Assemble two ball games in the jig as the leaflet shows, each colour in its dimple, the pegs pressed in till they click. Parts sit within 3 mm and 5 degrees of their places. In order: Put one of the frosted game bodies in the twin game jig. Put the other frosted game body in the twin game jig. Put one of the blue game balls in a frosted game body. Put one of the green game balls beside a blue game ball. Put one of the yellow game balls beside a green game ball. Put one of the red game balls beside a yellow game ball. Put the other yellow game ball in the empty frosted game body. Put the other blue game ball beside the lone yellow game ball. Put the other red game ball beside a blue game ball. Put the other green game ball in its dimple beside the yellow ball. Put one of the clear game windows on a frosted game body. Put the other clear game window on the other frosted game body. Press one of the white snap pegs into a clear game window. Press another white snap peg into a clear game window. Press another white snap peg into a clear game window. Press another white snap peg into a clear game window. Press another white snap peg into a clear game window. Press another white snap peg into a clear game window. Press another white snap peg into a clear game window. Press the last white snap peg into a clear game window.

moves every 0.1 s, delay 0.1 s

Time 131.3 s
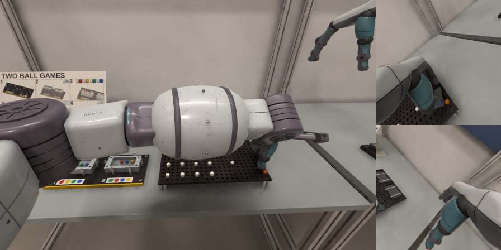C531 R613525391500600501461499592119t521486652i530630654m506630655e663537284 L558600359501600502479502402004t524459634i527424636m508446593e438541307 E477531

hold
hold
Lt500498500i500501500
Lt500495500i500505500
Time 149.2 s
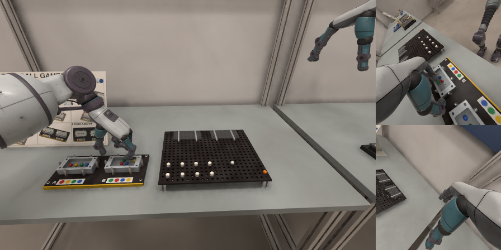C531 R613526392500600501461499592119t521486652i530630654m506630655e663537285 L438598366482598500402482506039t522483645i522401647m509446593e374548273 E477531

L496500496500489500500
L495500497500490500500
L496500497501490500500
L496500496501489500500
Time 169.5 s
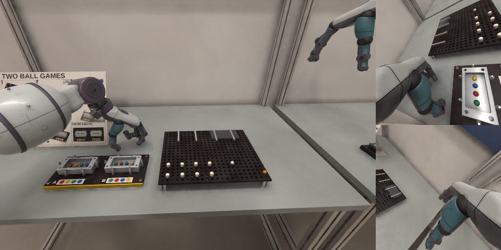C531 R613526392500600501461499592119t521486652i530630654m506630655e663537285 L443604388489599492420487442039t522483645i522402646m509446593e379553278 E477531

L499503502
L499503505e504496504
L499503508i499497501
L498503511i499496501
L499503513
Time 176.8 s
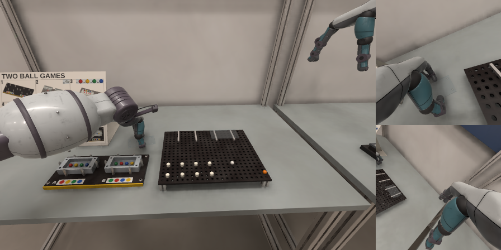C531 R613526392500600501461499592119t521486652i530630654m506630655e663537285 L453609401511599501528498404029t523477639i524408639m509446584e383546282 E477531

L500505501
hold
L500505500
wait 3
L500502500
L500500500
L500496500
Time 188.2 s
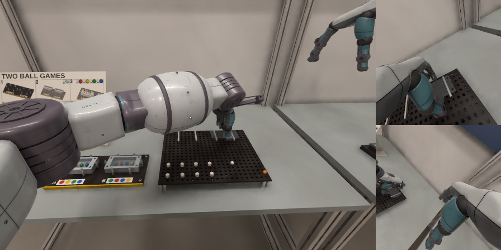C531 R613526392500600501461499592119t521486652i530630654m506630655e663537285 L538598399511599498504497400030t524477637i525408636m509446589e437541307 E477531

L500494500m500500496
hold
Lm500500496
hold
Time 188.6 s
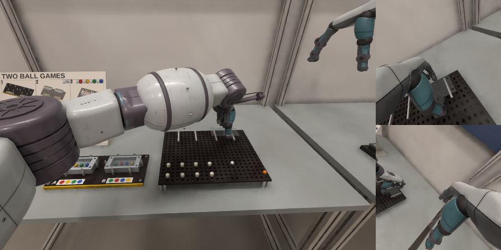C531 R613526392500600501461499592119t521486652i530630654m506630655e663537285 L538596399511599498504497400030t524477637i525408636m509446584e437540307 E477531

L500499500m500499497
L499493500
L495487498
L482486494m500499499e481489496
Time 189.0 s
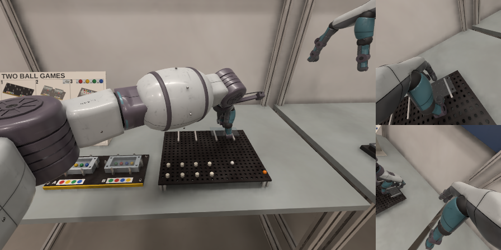C531 R613526392500600501461499592119t521486652i530630654m506630655e663537285 L538595399511599498504497400031t524477637i525408636m509445580e437539307 E477531

L468489490e468490493
L454493487e456495489
L447498484e448499484
L444500483e447499481
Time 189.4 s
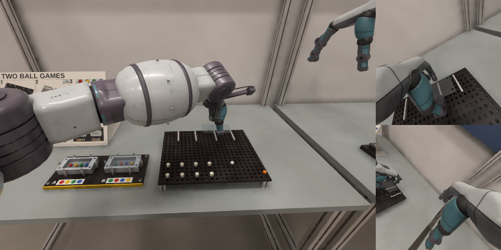C531 R613526392500600501461499592119t521486652i530630654m506630655e663537285 L527590395511599498504498400031t524477637i525408636m509444579e425536304 E477531

L444501483e449501479
L445501483499500500500e451501477
L444501483e453501475
L444500483e453501472
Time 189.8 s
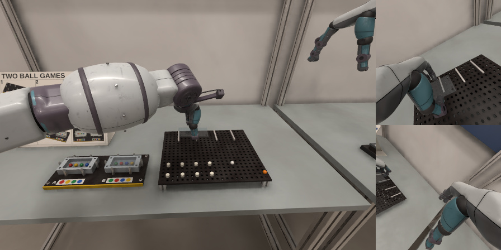C531 R613526392500600501461499592119t521486652i530630654m506630655e663537285 L504590388511599499504498400031t524477637i525408636m509444579e403536295 E477531

L444500483e455501470
L444501483e458501469
L444500483e459501467
L445501482e461502466
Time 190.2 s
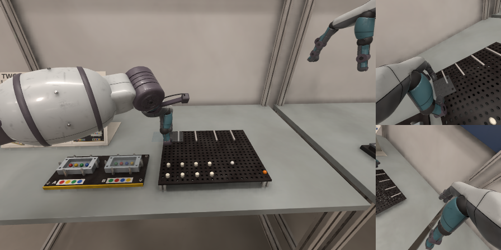C531 R613526392500600501461499592119t521486652i530630654m506630655e663538285 L480590381511599499504498400031t524477637i525408636m509444579e384537283 E477531

L445500483e463501464
L445499484e466500463
L445500483e467501461
L445501483e470502462
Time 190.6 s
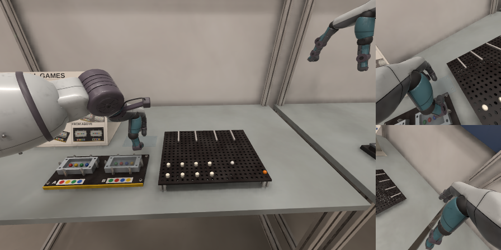C531 R613526392500600501461499592119t521486652i530630654m506630655e663538285 L457590374511599499504498400031t524477637i525408636m509444579e368537267 E477531

L445501483e471502460
L444500483e475501462
L445500483e476501460
L446500483e480502463
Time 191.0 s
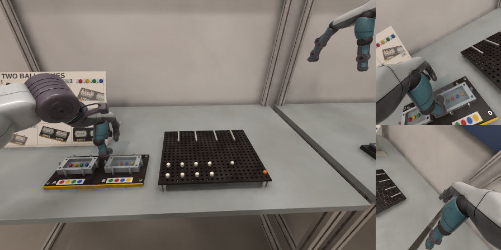C531 R613526392500600501461499592119t521486652i530630654m506630655e663537285 L434590367511599498504498400031t524477637i525408636m509444579e356538251 E477531

L449501484e483502465
L459506488e487504472
L471511492e492505481
L486514496
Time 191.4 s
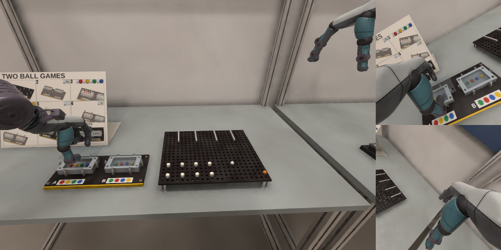C531 R613526392500600501461499592119t521486652i530630654m506630655e663537285 L413591361511599498504498400031t524477637i525408636m509444579e348539236 E477531

L496512499
L500511499
L500506500
hold
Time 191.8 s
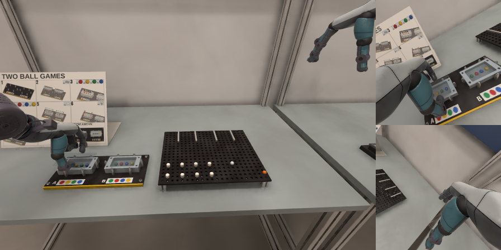C531 R613526392500600501461499592119t521486652i530630654m506630655e663538285 L409597360511599498504497400031t524477637i525408636m509444579e347542233 E477531

hold
Lt501492497i501506499
hold
hold
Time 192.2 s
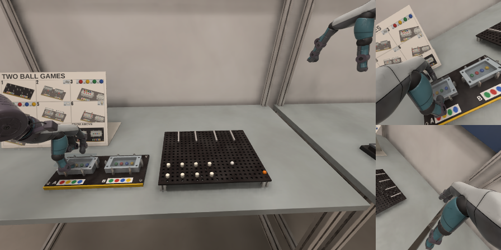C531 R613526392500600501461499592119t521486652i530630654m506630655e663538285 L410597360511599498504497400031t524477636i525408636m509444579e347542234 E477531

L500503501499498499500
L501505502
L501507501499499499500
L500507500
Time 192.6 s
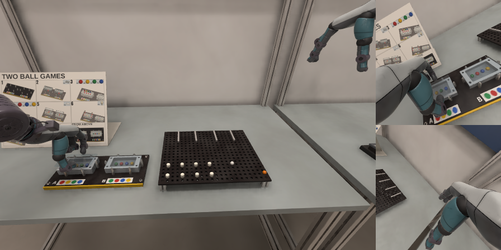C531 R613526392500600501461499592119t521486652i530630654m506630655e663538285 L410599360512599497506496400031t524477636i525407637m509444579e347543234 E477531

L500506500
L500504500
L500502500
hold
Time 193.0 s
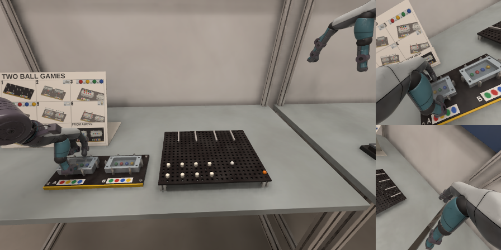C531 R613526392500600501461499592119t521486652i530630654m506630655e663538285 L410601360513599497506496400031t524477636i525407637m509444579e347544234 E477531

hold
Lt500494499i500505499
Lt500498500i500502500
Lt500500501i500500501
Lt500501502i500499502
Lt499501502i500498503
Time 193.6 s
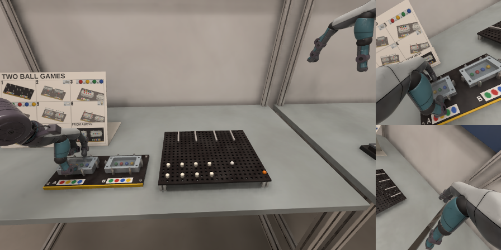C531 R613526392500600501461499592119t521486652i530630654m506630655e663538285 L410601360513599497506496400031t524477636i525407637m509444579e347544234 E477531

Lt499502502i500498503
Lt498504506i499497506
Lt498503506i499499506
Li498497506
Li499498503m500501505
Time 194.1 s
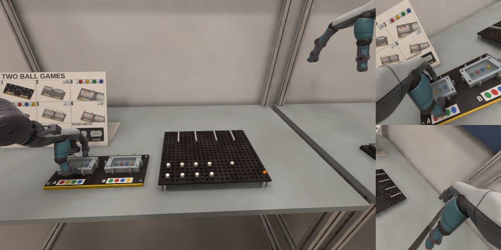C531 R613526392500600501461499592119t521486652i530630654m506630655e663538285 L410601360513599497506496400037t522481643i524403645m509444579e347544234 E477531

L500499500i499499500m500500507
L500496500t500502501m500500507
L500491500m500500507
L500487500m500501506
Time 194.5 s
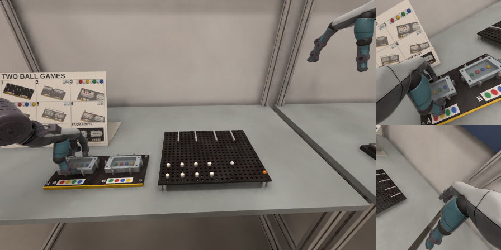C531 R613526392500600501461499592119t521486652i530630654m506630655e663538285 L410601360513599497506496400038t522482644i522401647m509444586e347544234 E477531

L500486500m500501505
L500491500
Le500495501
hold
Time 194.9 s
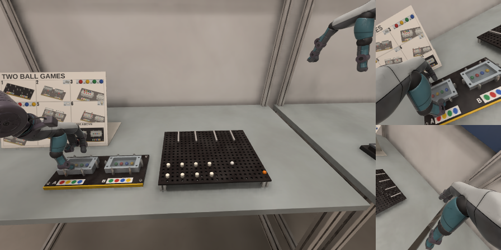C531 R613526392500600501461499592119t521486652i530630654m506630655e663538285 L410596360513599497506496400039t522483645i522401646m509446592e347542234 E477531

hold
L500497500t501498497i500501497
L500494500t502495491i501504491
L503488500t502492489i502507490
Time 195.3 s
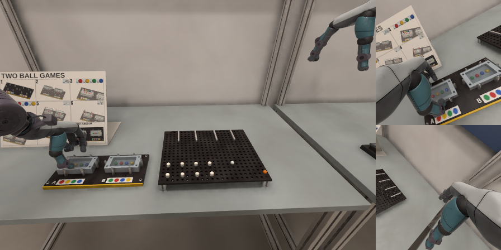C531 R613525391500600501461499592119t521486652i530630654m506630655e663537284 L410595360513599497506496400038t522482644i522402646m509446592e347541234 E477531

L508484499t501491492i502509493
L523484498t501490496i502510497
L537489496500501500500t500492499i501509499e507492515
L549495495501506501500i501506500e509494519
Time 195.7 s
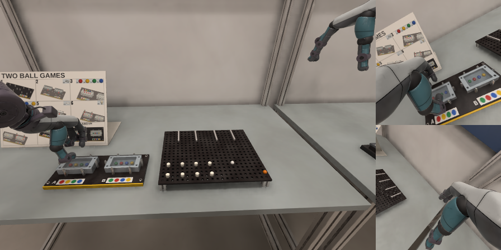C531 R613525391500600501461499592119t521486652i530630654m506630655e663537285 L414589359513599497506496400022t524472634i525412635m509446592e348539236 E477531

L555498494501513501500t500497500i500505500e510498521
L557500493501516501500t501494500i501505500e511499522
L557500493501517501500t500503499i500502499
L557500493502517501500t501500499i501504499m500500498
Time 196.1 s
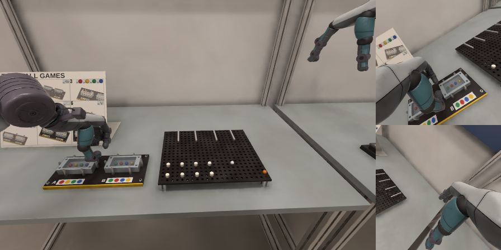C531 R613526392500600501461499592119t521486652i530630654m506630655e663537284 L436588357510599497491498400012t524465633i526420635m509446592e352537244 E477531

L557501493501517501500t500501500i500501500m500500501e515501526
L556500494501517501500t500497501m500500501e517500528
L557499494501517501500t500496501e519499529
L557500493501517500500t500499500i500501500e521500529
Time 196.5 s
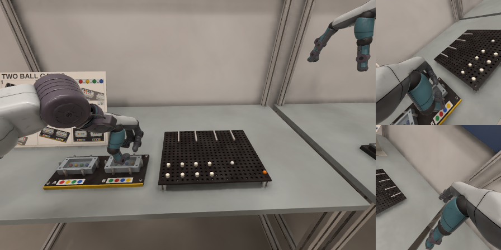C531 R613525391500600501461499592119t521486652i530630654m506630655e663537284 L462588354507600496464499407010t524464633i526422635m509446593e361537259 E477531

L557499493502517500500t500497498i500504499m500500497e524500530
L557500493502517501500t500498499i500500501m499500500e526501531
L557500493502517501500i500501500m500500501e529501532
L557499494501516501500t500499501i500498501e531500532
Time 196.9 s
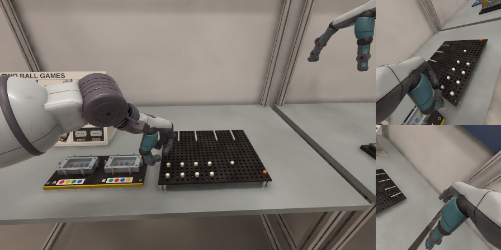C531 R613526392500600501461499592119t521486652i530630654m506630655e663537285 L483588351504600497445500416006t524462632i527425635m508446591e369537268 E477531

L556500493501516501500i500499500e531500530
L555501493502517500500e533502529
L552504494502517500500e533505527
L539512495501517501500
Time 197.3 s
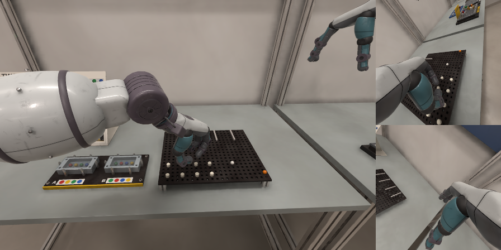C531 R613526392500600501461499592119t521486652i530630654m506630655e663537284 L506588348502600499427500432006t524461633i527423635m509446593e382537281 E477531

L523518497502515501500
L509520499501510500500
L502516499
L499510500
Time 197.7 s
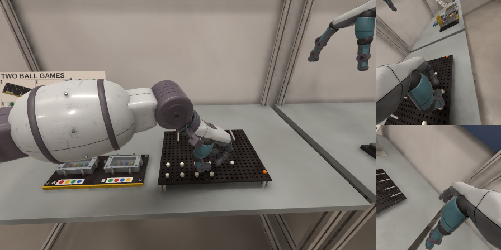C531 R613526391500600501461499592119t521486652i530630654m506630655e663537284 L518594347500600500414500449006t524461633i526423635m509446593e390541288 E477531

L499505500
L500502500
hold
hold
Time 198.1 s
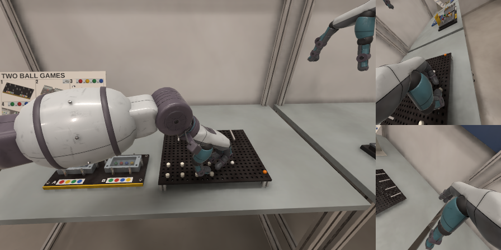C531 R613526391500600501461499592119t521486652i530630654m506630655e663537284 L518597347500600500414500449006t524461633i526423635m509446593e390544288 E477531

hold
L500505501
L500509501
L500511500e500502500
L500508500
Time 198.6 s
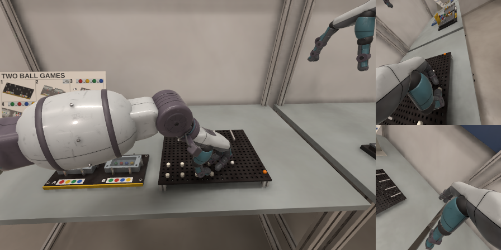C531 R613525391500600501461499592119t521486652i530630654m506630655e663537285 L518599347501600500414500449006t524461633i526423635m509446593e390545288 E477531

hold
hold
hold
Lt500497500i500503500
Lt500495500i501505500
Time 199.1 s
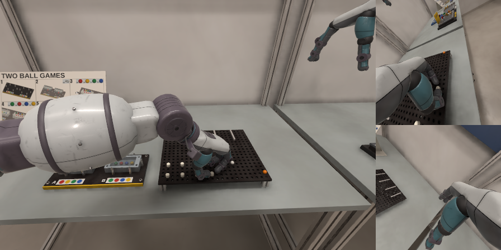C531 R613525391500600501461499592119t521486652i530630654m506630655e663537284 L518601347501600500414500449006t524461633i526423635m509446593e390545288 E477531

hold
Lt500496500i501505500
Li500505500
Lt500502500i500505500
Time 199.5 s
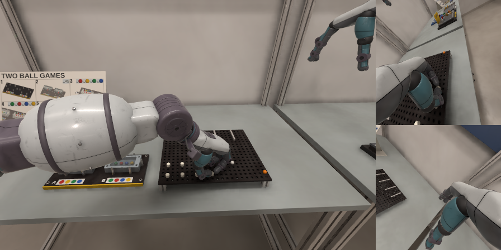C531 R613525391500600501461499592119t521486652i530630654m506630655e663537284 L518601347501600500414500449000t524456633i527428635m509446593e390545288 E477531

L500501500t500500499i500501499m500500499
Lt500497498i500502498m500500497
Lm500501496
L500500500t501495499i501503499m500500496
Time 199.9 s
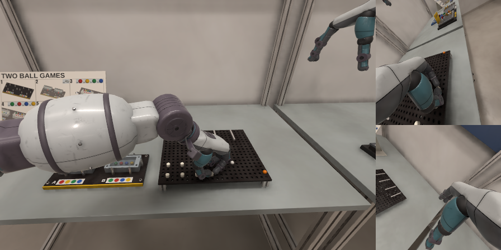C531 R613525391500600501461499592119t521486652i530630654m506630655e663537284 L518601347501600500414500449000t524457633i527430635m509446592e390545288 E477531

L500498500m500500496
L500495500
L500492500t500496498i500504498m500500498
L500488500i500505497m500500498
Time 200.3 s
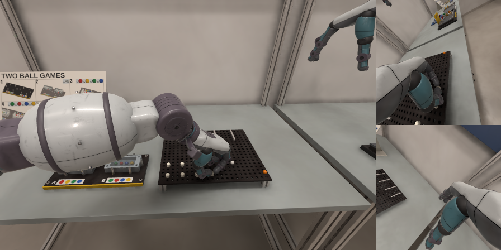C531 R613525391500600501461499592119t521486652i530630654m506630655e663537284 L518600347501600500414500449000t524455633i528430636m509446587e390544287 E477531

L498483500
L494477501t501495498i501506497m500500497
L482477502t501497498i501504498m500500497
L465484502m500499497e476491482
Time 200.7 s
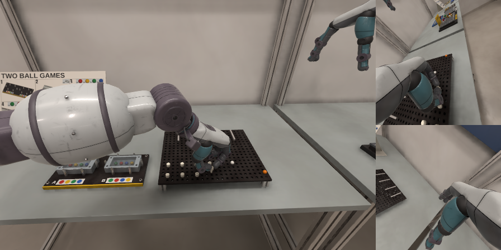C531 R613525391500600501461499592119t521486652i530630654m506630655e663537284 L517593347501600500414501449000t524456633i527430636m509446584e390541287 E477531

L451492503t500496498e469497475
L445496504500502500500e467503472
L444499504499503500500e468507471
L445501504499504501500i501505497m500500499e471507472
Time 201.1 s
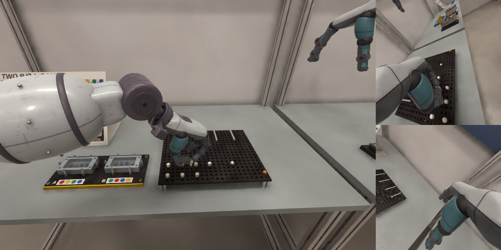C531 R613526392500600501461499592119t521486652i530630654m506630655e663537285 L499588348501600501413501450000t524456633i527430636m509445582e378540278 E477531

L445500504499504501500t501495498i501506497m500500498e475506473
L445500504499504501500t501494498e477506474
L445499504500504500500t501493497i501507496e478505473
L445501503500504501500t501492497m500499499
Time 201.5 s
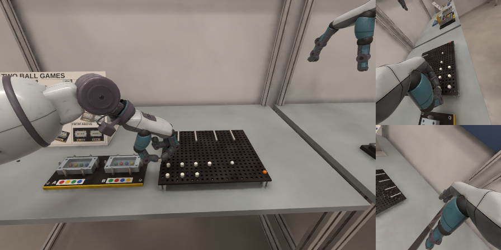C531 R613526392500600501461499592119t521486652i530630654m506630655e663537285 L476588350500600500411500455000t524456633i527430636m509445580e366543266 E477531

L445499504499503501500t501494498i501507497
L445500504499503501500t501493497
L445500504499504500500i502508496e486503479
L445500504499504501500e488500481
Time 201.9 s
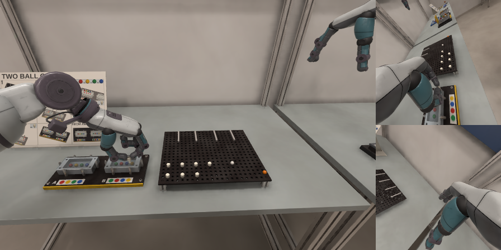C531 R613526392500600501461499592119t521486652i530630654m506630655e663538285 L453588351500600500408500460000t524456634i527430636m509444579e359547255 E477531

L445499504499504501500e490500484
L445499504500504501500e491501485
L445500504500503501500e493501488
L445499504499503501500e494500488
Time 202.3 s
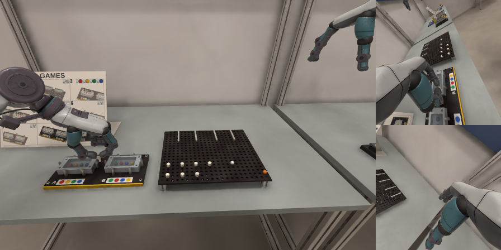C531 R613526391500600501461499592119t521486652i530630654m506630655e663537285 L430588353500600500406500466000t524456634i528430636m509444579e354547248 E477531

L445500503499504501500e496500492
L446501504499504501500e497500494
L454504504500504501500e499502498
L466509503500504501500e500503499
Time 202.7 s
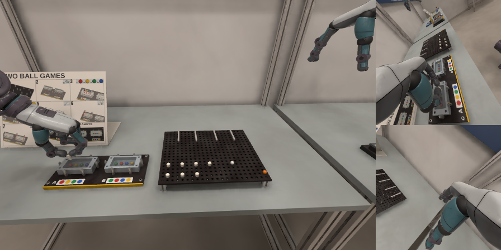C531 R613526392500600501461499592119t521486652i530630654m506630655e663537285 L407588354500600500404500471000t524456634i528430636m509444579e352547244 E477531

L479513501
L491514501499501501500
L498512501t501495498i500505497
L501508500t501496499i500504498
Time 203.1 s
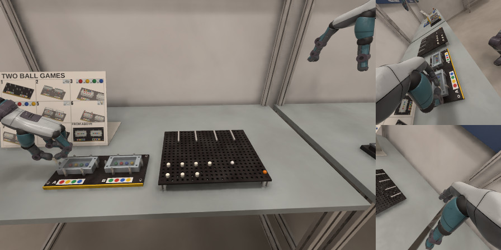C531 R613526392500600501461499592119t521486652i530630654m506630655e663537285 L397592355500600500403500474000t524456634i528430636m509444579e352549243 E477531

L501504500m500501501
Lt500496498m500501502
hold
hold
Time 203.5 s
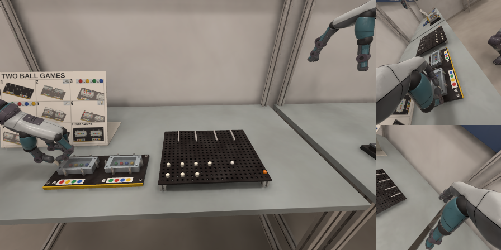C531 R613526392500600501461499592119t521486652i530630654m506630655e663537285 L397594355499600500403499474000t524456634i527430636m509445580e352550244 E477531

L501502500501500502500
L502504500501500503500
L502504500
L500504500
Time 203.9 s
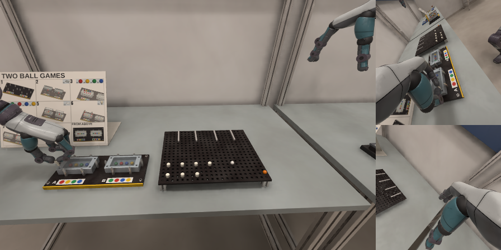C531 R613526392500600501461499592119t521486652i530630654m506630655e663537285 L397595355497600500403497474000t524456634i527430636m509445581e352550243 E477531

L500505500
L500505500
L500503500
Li501504497
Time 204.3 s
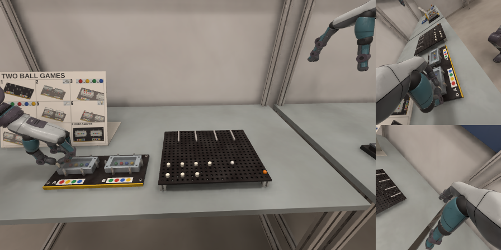C531 R613526392500600501461499592119t521486652i530630654m506630655e663537285 L397597355497600500403497474000t524456634i527430636m509445581e352551243 E477531

Lt501495498i501505497m500500499
Li501506497
L500502500t501493497i501507496m500500498
L500504500i501508496
